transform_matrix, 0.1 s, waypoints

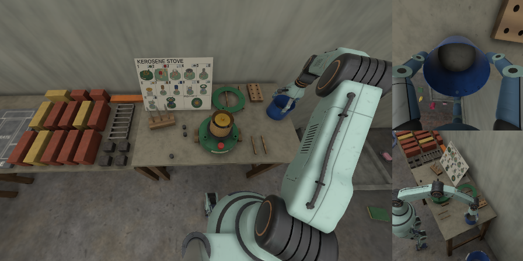R 560 -303 93, 1 0 -100, 93 -36 1, 117, tips 0 -69 148, 57 32 147, -57 32 147. Base. Head 0 62. Camera 35 210 747, 46 0 -89, 0 -100 0
matrix: 0.356 0.934 0.008 0.560 0.934 -0.356 -0.003 -0.303 0.000 0.008 -1.000 0.093; gripper: 0.117; thumb: 0.000 -0.069 0.148; index: 0.057 0.032 0.147; middle: -0.057 0.032 0.147
base: 0.000 0.000 0.000
head: 0.001 1.088

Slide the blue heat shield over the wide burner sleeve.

matrix: 0.362 0.932 0.002 0.559 0.932 -0.362 0.009 -0.302 0.010 -0.001 -1.000 0.103; gripper: 0.102; thumb: 0.000 -0.049 0.149; index: 0.027 0.016 0.146; middle: -0.027 0.016 0.146
head: -0.014 1.069
